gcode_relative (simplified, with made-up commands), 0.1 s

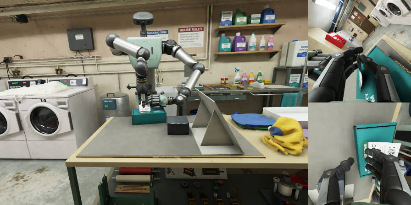R 576 -54 980, -21 1 -98, -98 0 21, 27, tips 0 -23 145, 23 21 146, 0 22 147, -23 21 146. L 466 -22 963, -8 -100 1, -52 4 -85, 0, tips 0 8 144, 23 -1 145, 0 -7 147, -23 -2 146. Base. Camera 1542 -80 1222, -97 10 -24, 11 99 -4

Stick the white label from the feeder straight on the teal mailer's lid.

T1 G91 G1 X0.0 Y0.0 Z0.0 A0.0 B0.0 C0.0 S27.3
T2 G91 G1 X-0.6 Y-0.4 Z0.1
